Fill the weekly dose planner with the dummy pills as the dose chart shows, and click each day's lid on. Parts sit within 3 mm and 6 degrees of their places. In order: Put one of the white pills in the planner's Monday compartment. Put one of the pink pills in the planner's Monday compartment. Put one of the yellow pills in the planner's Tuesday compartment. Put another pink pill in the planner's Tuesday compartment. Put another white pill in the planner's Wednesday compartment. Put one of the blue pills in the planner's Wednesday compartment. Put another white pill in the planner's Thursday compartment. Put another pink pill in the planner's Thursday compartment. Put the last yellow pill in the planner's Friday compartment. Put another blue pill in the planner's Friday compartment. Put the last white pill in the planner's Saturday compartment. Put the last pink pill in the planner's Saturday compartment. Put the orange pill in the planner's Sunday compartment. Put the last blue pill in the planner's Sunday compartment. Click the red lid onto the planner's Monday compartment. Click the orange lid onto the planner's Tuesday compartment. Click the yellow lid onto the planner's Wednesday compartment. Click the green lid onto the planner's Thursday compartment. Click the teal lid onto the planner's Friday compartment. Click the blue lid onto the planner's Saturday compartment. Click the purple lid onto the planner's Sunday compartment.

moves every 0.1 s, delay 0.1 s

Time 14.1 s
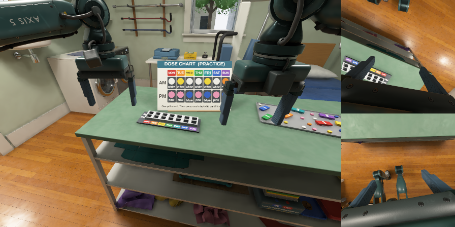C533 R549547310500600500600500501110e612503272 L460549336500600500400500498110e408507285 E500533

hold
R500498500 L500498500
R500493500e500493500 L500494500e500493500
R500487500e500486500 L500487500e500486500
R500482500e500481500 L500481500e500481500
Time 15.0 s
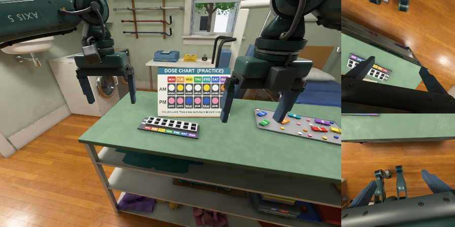C533 R549545310500600500600500501110e611502272 L460547336500600500400500498110e408506285 E500533

R500480500e500480500 L500480500e500480500
R500481500e500480500 L500481500e500480500
R500481500e500480500 L500481500e500480500
R500481500e500480500 L500481500e500480500
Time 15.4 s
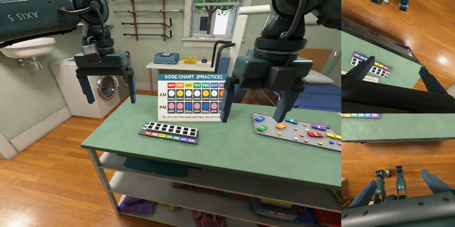C533 R549546310500600499600500501110e611502272 L460547336500600500400500498110e408506285 E500533

R500480500e500480500 L500481500e500480500
R500479500e500480500 L500480500e500480500
R500479500e500480500 L500479500e500480500
R500481500e500480500 L500480500e500480500
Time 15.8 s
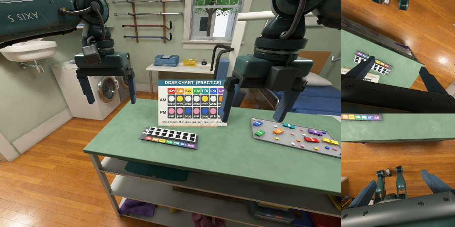C533 R549545310500600500600500501110e611502272 L460547336500600500400500498110e408506285 E500533

R500481500e500480500 L500481500e500480500
R500483500e501481500 L500483500e499481500
R500487500e501483501 L500487500e498483501
R500494500e501490501 L500494500e499490501
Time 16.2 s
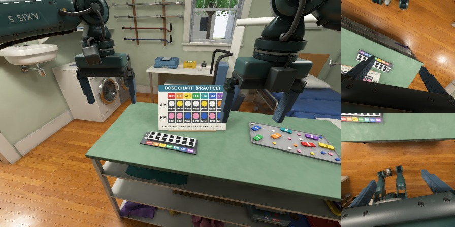C533 R549547310500600500600500501110e612503272 L460548336500600500400500498110e408507286 E500533

hold
hold
hold
hold
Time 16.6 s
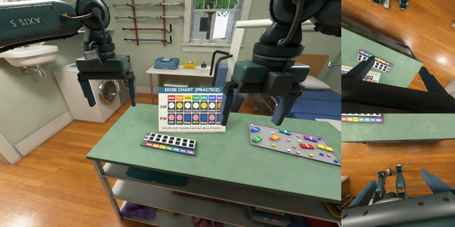C533 R549548310500600500600500501110e612503272 L460549336500600500400500498110e407507285 E500533

hold
L500499500 B501499498
B504496494
B507492489
B510488484
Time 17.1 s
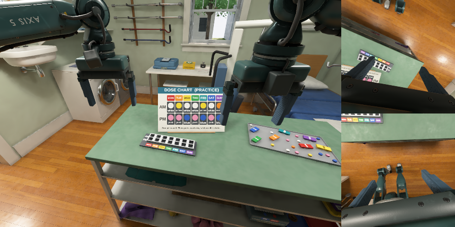C533 R549547310500600500600500501110e613503273 L460549336500600500400500498110e409507287 E500533

B513485480
B516482475
B519478470
B521475465
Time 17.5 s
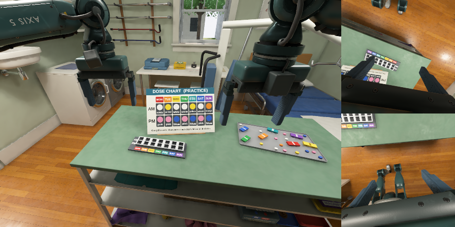C533 R549547310500600500600500501110e614503272 L460549336500600500400500498110e410507288 E500533

B523472462
B526470458
B528467455
B529465452
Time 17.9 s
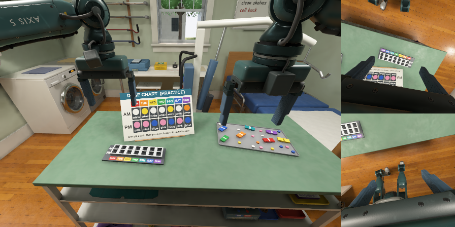C533 R549547310500600500600500501110e615503272 L460549336500600500400500498110e411507289 E500533

B530463450
B531462448
B532461447
B533460446
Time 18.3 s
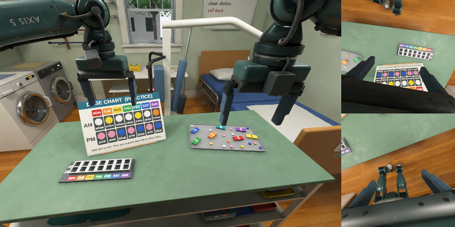C533 R549547310500600500600500501110e615503272 L460549336500600500400500498110e411507289 E500533

B533460445
B533460445
B533460445
B533460446
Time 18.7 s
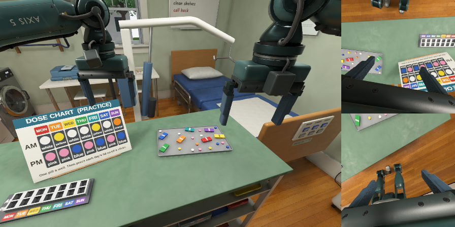C533 R549547310500600500600500501110e615503272 L460549336500600500400500498110e411507289 E500533

B532462448
B530463450
B529465452
B527467455
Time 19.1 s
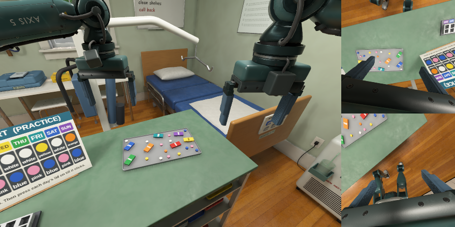C533 R549547310500600499600500501110e615503272 L460549336500600500400500498110e411507289 E500533

B525470459
B523473462
B521475466
B519478470
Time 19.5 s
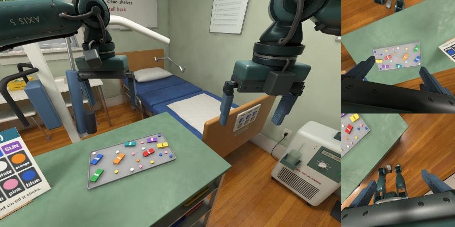C533 R549547310500600500600500501110e614503272 L460549336500600500400500498110e410507288 E500533

B516482474
B513486479
B510489484
B507492489
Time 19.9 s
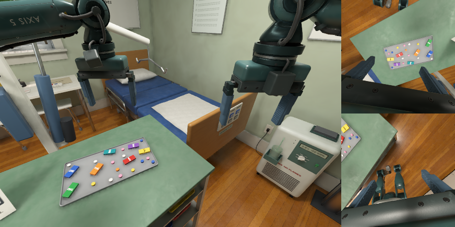C533 R549547310500600500600500501110e612503272 L460549336500600500400500498110e408507286 E500533

B504496494
hold
hold
hold
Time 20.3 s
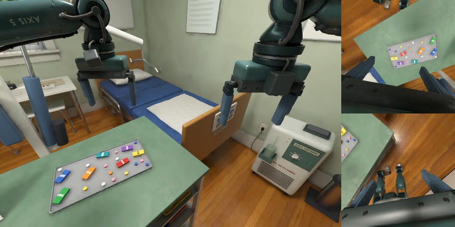C533 R549547310500600500600500501110e612503272 L460549336500600500400500498110e407507285 E500533

hold
hold
E508503
E531510
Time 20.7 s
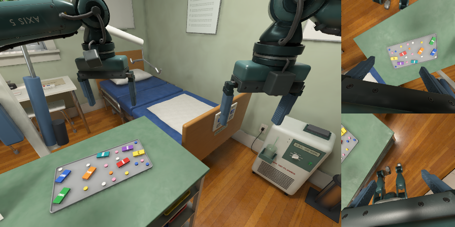C533 R549547310500600500600500501110e612503272 L460549336500600500400500498110e408507286 E500533

E564520
E596530
E618537
E623539
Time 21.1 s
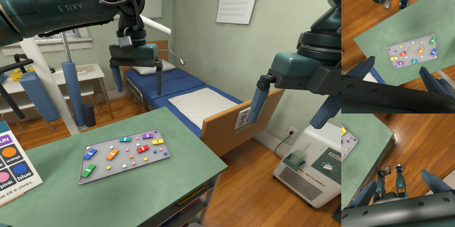C538 R571545295500600500596500473110e621501241 L494546345500600500404500526110e429505311 E516538

E612536
E585527
hold
hold
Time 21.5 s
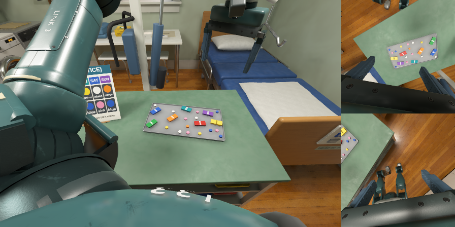C546 R595541259500600500574500433110e616497189 L548543338500600500425500566110e475501337 E542546

hold
hold
hold
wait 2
L498503501499494501460
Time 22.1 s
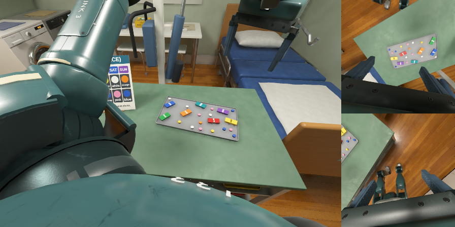C547 R597541255500600500571500429110e615497184 L553542336500600500428500570110e480501338 E545547

L497506502498486501460
L495510503497479502460
L493513503496473502460
L493514503496470502460
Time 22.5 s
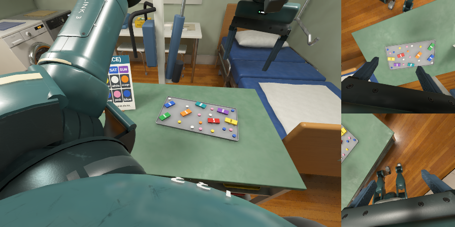C547 R597541255500600500571500429110e615497184 L551546337498600496414500551083e478502339 E545547

L492515504495468502460e491503503
L492515504494467501460
L492514504495467500464
L492515504495467500500
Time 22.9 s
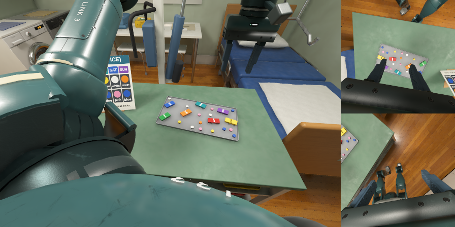C547 R597541255500600500571500429110e614497184 L548552339500599488400500504047e473504341 E545547

L492515504494467499500
L492515504494468498500e479506503
L492515504495468498500e478505502
L493514504495467497500e476507502
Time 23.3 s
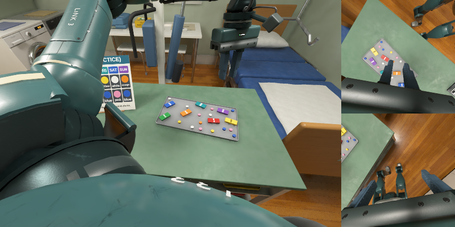C547 R597541255500600500571500429110e615497184 L545559340509598482410500456025e464507342 E545547

L493514504496467497500e475507501
L492515504496467496500e474507500
L492515504497467496500
L492515504497467495500
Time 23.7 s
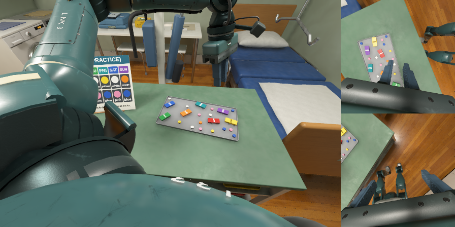C547 R597541255500600500571500430110e615497184 L541566342523596484442500418025e453511343 E545547

L492515504497468495500
L492515504498468495500
L492514503499467495500
L492515503500467495500
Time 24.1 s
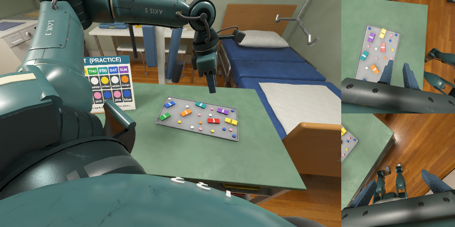C547 R597541255500600500571500429110e615497184 L538573344535593496488500401025e443515341 E545547

L492515504500467494500
L493515504501467494500e489513499
L492515504501467495500e494515501
L492515504502467495500
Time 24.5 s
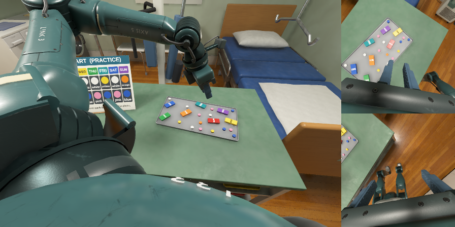C547 R597541255500600500571500429110e615497184 L535579345540590516536500407025e438520341 E545547

L493515504503467495500
L493514503503469496500
L494513503503472497500
L495510503502478498500
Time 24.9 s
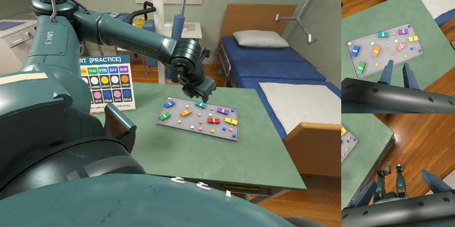C547 R597541255500600500571500429110e614497184 L531585347533586538575500434025e443521343 E545547

L496507502501484498500
L498503501501492499500
hold
hold
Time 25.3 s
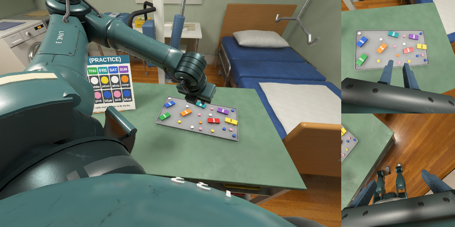C547 R597541255500600500571500429110e614497184 L530587348527585546586500450025e446521344 E545547

R500501500 L500501500
R500505500e500505500 L500506500e502502500
R500513500e500513500 L500514500e502510500
R500520500e500520500 L500520500e501519500
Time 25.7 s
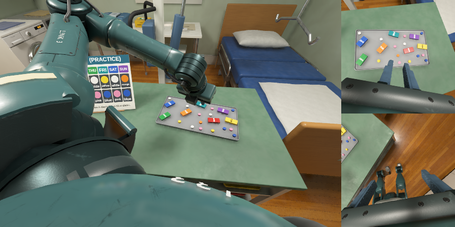C547 R597541255500600500571500430110e615497184 L530588348527585546586500449025e447520344 E545547

R500524500e501523500 L500524500e501523500
R500524500e501522500 L500523500e501522501
R500519500e500519500 L500519500e501519500
R500512500e498515500 L500512499e499515499
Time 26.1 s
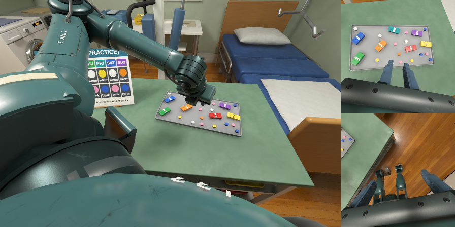C547 R597543255500600500571500429110e615498184 L530589348527585546586500449025e447521344 E545547

hold
R500500500
hold
hold
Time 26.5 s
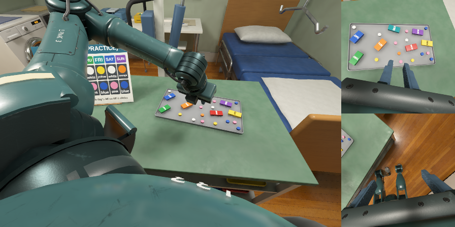C547 R597541255500600500571500430110e614497184 L530587348527585546586500449025e446520344 E545547

hold
L499508500499497501500
L498517500498495501500
L498528500497492501500
L497536500495489502500
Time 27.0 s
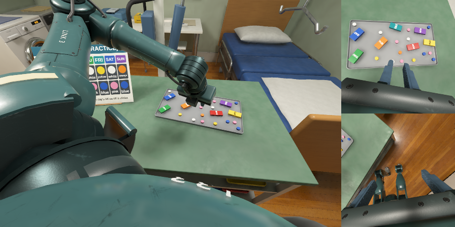C547 R597541255500600500571500429110e614497184 L529592348524586546589500454025e450522345 E545547

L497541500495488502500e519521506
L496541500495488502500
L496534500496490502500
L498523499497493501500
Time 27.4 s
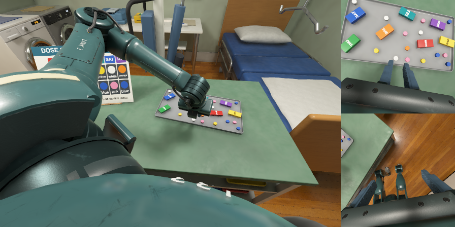C547 R597541255500600500571500429110e614497184 L528610348513590542596500471025e457530347 E545547

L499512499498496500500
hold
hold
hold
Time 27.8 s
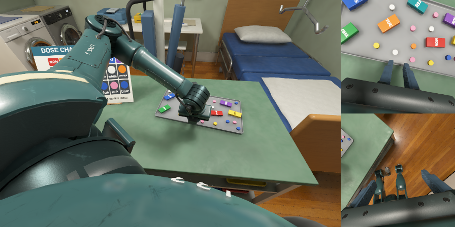C547 R597541255500600500571500429110e614497184 L527614347510591541597500476025e458532347 E545547

hold
L493499510
L485499520500501500500
L481500526
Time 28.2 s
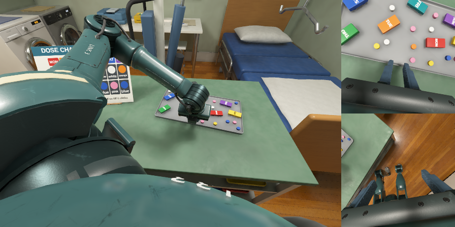C547 R597541255500600500571500429110e614497184 L525614350510591541597500475025e453532347 E545547

L482500525e473507494
L488500515
L496500505
hold
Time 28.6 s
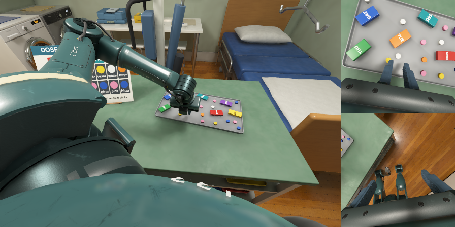C547 R597540255500600500571500429110e614496184 L519613358511591540597500475025e445533345 E545547

hold
L503507511501500500500
L505514521
L504515518
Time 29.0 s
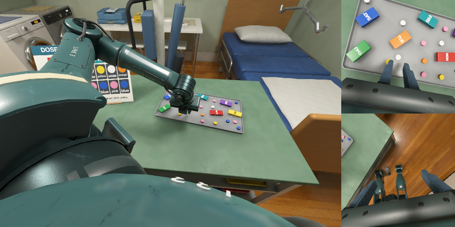C547 R597540255500600500571500429110e614496184 L520615362511590541597500475025e447534346 E545547

L502513509500500500496
L501508503
L500505500500500500497
hold
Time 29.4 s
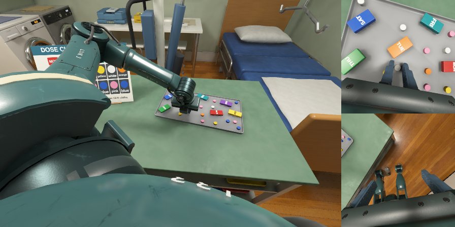C547 R597540255500600500571500429110e614496184 L521620365511590541597500475020e449535346 E545547

hold
L500500500500500500496
hold
L500500500500500500496
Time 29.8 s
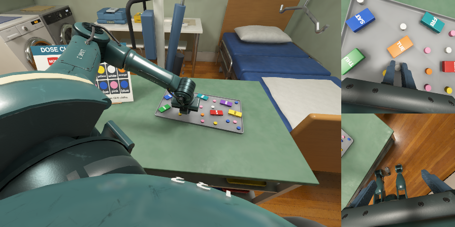C547 R597540255500600500571500429110e614496184 L521620365511590541597500475015e449535346 E545547

hold
L500498500500500500496
L500488500500500500505
L498479500
L487477500501499500500
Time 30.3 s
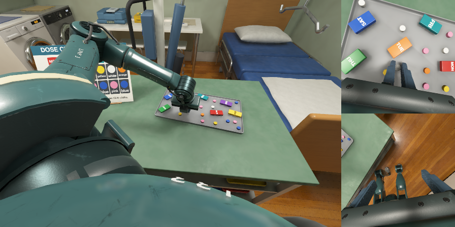C547 R597540255500600500571500429110e614496184 L520616365511590541597500474015e447534345 E545547

L474480499500498500500
L461488499500497500500
L453496498500496500500
L448500498500495500500
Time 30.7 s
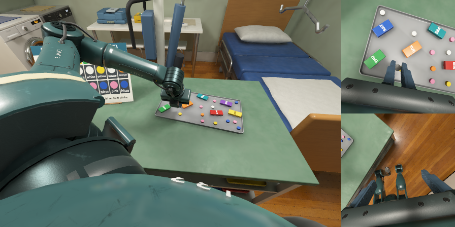C547 R597540255500600500571500429110e614496184 L505610364509590542598500479015e430535339 E545547

L446500499500495501500
L445500499500495501500
L446500499500495500500
L446500499500495500500
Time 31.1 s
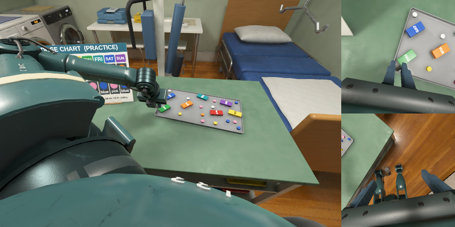C547 R597540255500600500571500429110e614496184 L481610363506590542599500486015e408539322 E545547

L445500499500495501500
L445500499500495501500
L446500499500495500500e475506449
L446501500500495500500
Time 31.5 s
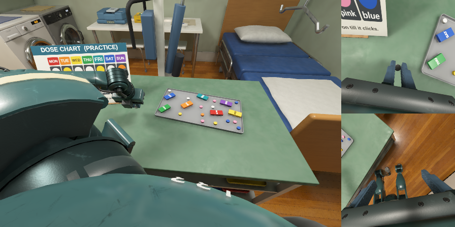C547 R597540255500600500571500429110e614496184 L457610362503591542600500493015e395542300 E545547

L446500500501496500500
L446500500500496500500
L445500500500495500500e493497463
L445500500500495501500e495496467
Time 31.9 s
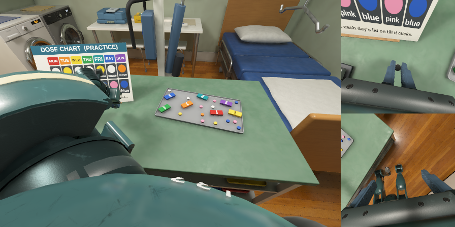C547 R597540255500600500571500429110e614496184 L433610362500591543600500500015e390541281 E545547

L445500499500495501500e497496471
L446500500500495500500
L446500500500495500500
L445500500500495501500
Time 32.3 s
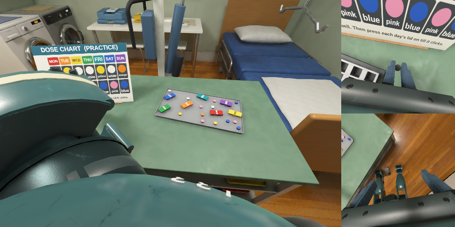C547 R597540255500600500571500429110e614496184 L410610362497591542600500507015e389539271 E545547

L445500500500495501500e500500487
L445500500500495500500e500503490
L445500500500495500500e501504495
L446499501501495501500e500503500
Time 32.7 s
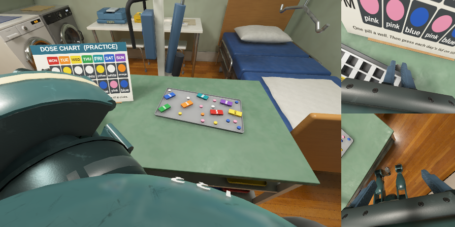C547 R597540255500600500571500429110e614496184 L385610361494591542599500514015e389539267 E545547

L446500500500495501500e500505504
L445500500500495500500
L446499501500495500500
L449499500500496501500
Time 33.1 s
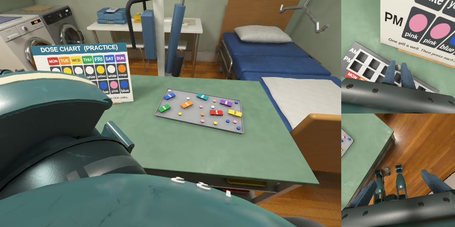C547 R597540255500600500571500429110e614496184 L362610361492591541598499521015e389542270 E545547

L454497500500496501500
L464497500
L475498501500498501500
L487499500500498501500
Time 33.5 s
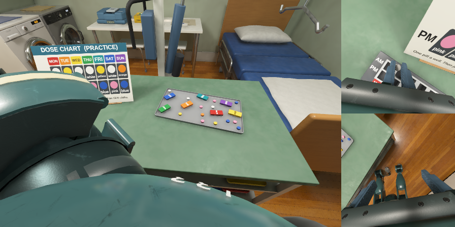C547 R597540255500600500571500429110e614496184 L346609361489591541597500525015e389544276 E545547

L496500500
hold
hold
L498512494501500499500
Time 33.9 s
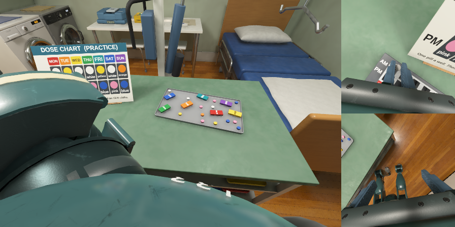C547 R597540255500600500571500429110e614496184 L345609361489591541596500526015e390544276 E545547

L496523489e502516493
L497518492501500499500e502515495
L499506498500500499510
L500501499
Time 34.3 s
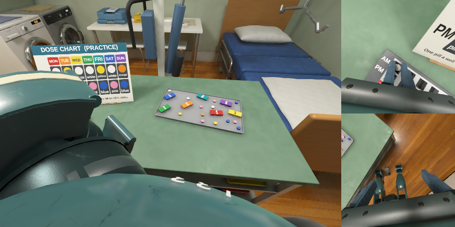C547 R597540255500600500571500429110e614496184 L344616358490590542596498526019e390549275 E545547

hold
hold
L501499500
L508493499
L518486499
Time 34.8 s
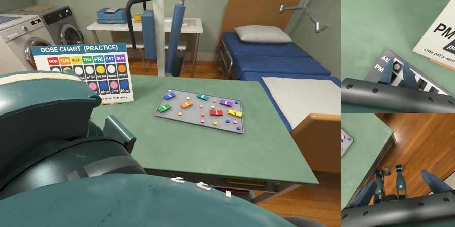C547 R597540255500600500571500429110e614496184 L344615358490590541596498526025e390548273 E545547

L530486498499500500500
L540491497
L548497497499500499500
L553499496498500499500
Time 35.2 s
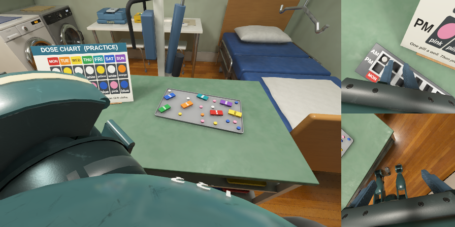C547 R597540255500600500571500429110e614496184 L358610357490591541596499527025e389541266 E545547

L555500496e500474497
L555501496499500499500e501465504
L556502496498500499500e501472509
L556501496498501499500e501484508
